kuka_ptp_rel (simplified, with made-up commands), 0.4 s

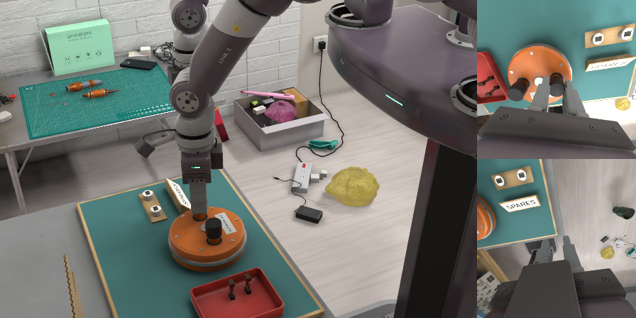R joints 13 27 35 102 0 16 -12, 391 -263 152, 0 0 -100, 0 -100 0, 26. L joints -31 52 29 66 0 33 -168, 459 -55 97, 0 0 -100, -33 -94 0, 27. Torso joints 818. Base. Camera 717 758 755, -32 -77 -56, -92 39 -1

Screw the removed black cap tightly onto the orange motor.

R: PTP_REL {A1 -0.02, A2 0.00, A3 -0.01, A4 -0.01, A5 -0.02, A6 0.01, A7 0.05}
L: PTP_REL {A1 0.03, A2 0.27, A3 -0.21, A4 -0.28, A5 0.11, A6 0.52, A7 -0.33}
L: GRIP(37.3)
